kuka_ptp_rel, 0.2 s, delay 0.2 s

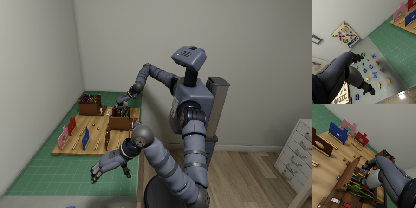R joints 97 54 -101 136 49 -80 87, 458 -164 152, 6 -2 -100, 100 1 6, 15, tips 14 32 124, 24 62 125, 6 62 125, -10 40 66, -21 39 59. L joints 6 62 35 121 70 -103 13, 407 455 246, 0 0 -100, -100 0 0, 96, tips 15 12 123, 21 -106 124, 4 -106 125, -13 -107 122, -28 -104 102. Torso joints 652. Base. Camera 306 902 784, -7 -88 -46, -100 4 7

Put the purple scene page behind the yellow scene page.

R: PTP_REL {A1 1.44, A2 -4.19, A3 2.33, A4 0.23, A5 3.22, A6 -3.54, A7 2.77}
R: GRIP(14.3)
L: PTP_REL {A1 0.03, A2 0.04, A3 -0.08, A4 -0.03, A5 0.00, A6 0.04, A7 0.02}
